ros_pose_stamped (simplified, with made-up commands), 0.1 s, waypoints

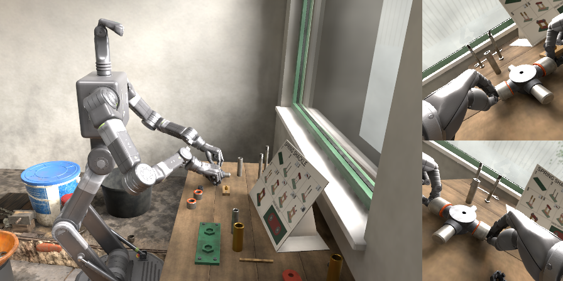R 483 -93 22, 32 18 -93, 95 -7 31, 0, tips 14 41 125, 23 48 125, 6 50 125, -10 41 60, -22 40 55. L 509 82 22, 25 -26 -93, -93 21 -31, 0, tips 14 -41 124, 22 -48 124, 6 -50 125, -10 -42 60, -22 -40 55. Base. Camera 296 -1534 739, 10 94 -33, 99 -10 3
right_pose: {position: {x: 0.4826, y: -0.0934, z: 0.0218}, orientation: {x: 0.707, y: 0.682, z: 0.180, w: 0.048}}
right_gripper: {position: 0.0000}
right_thumb: {thumb_x: 0.0142, thumb_y: 0.0410, thumb_z: 0.1246}
right_index: {index_x: 0.0227, index_y: 0.0477, index_z: 0.1245}
right_middle: {middle_x: 0.0063, middle_y: 0.0502, middle_z: 0.1250}
right_ring: {ring_x: -0.0096, ring_y: 0.0412, ring_z: 0.0603}
right_little: {little_x: -0.0215, little_y: 0.0403, little_z: 0.0547}
left_pose: {position: {x: 0.5087, y: 0.0824, z: 0.0225}, orientation: {x: -0.601, y: 0.778, z: -0.183, w: 0.019}}
left_gripper: {position: 0.0000}
left_thumb: {thumb_x: 0.0141, thumb_y: -0.0410, thumb_z: 0.1241}
left_index: {index_x: 0.0225, index_y: -0.0484, index_z: 0.1242}
left_middle: {middle_x: 0.0056, middle_y: -0.0501, middle_z: 0.1250}
left_ring: {ring_x: -0.0096, ring_y: -0.0415, ring_z: 0.0604}
left_little: {little_x: -0.0215, little_y: -0.0401, little_z: 0.0550}
base: {forward: 0.0000, left: 0.0000, turn_left: 0.000}

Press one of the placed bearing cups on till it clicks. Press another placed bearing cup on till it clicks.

right_pose: {position: {x: 0.4831, y: -0.0759, z: 0.0217}, orientation: {x: 0.704, y: 0.686, z: 0.179, w: 0.044}}
right_thumb: {thumb_x: 0.0157, thumb_y: 0.0451, thumb_z: 0.1233}
right_index: {index_x: 0.0239, index_y: 0.0487, index_z: 0.1252}
right_middle: {middle_x: 0.0062, middle_y: 0.0490, middle_z: 0.1243}
right_ring: {ring_x: -0.0097, ring_y: 0.0412, ring_z: 0.0603}
right_little: {little_x: -0.0209, little_y: 0.0394, little_z: 0.0547}
left_pose: {position: {x: 0.5045, y: 0.0653, z: 0.0218}, orientation: {x: -0.598, y: 0.780, z: -0.182, w: 0.019}}
left_thumb: {thumb_x: 0.0152, thumb_y: -0.0451, thumb_z: 0.1229}
left_index: {index_x: 0.0229, index_y: -0.0484, index_z: 0.1242}
left_middle: {middle_x: 0.0056, middle_y: -0.0490, middle_z: 0.1251}
left_ring: {ring_x: -0.0097, ring_y: -0.0417, ring_z: 0.0603}
left_little: {little_x: -0.0209, little_y: -0.0397, little_z: 0.0543}
base: {forward: 0.0009, left: 0.0002, turn_left: 0.000}
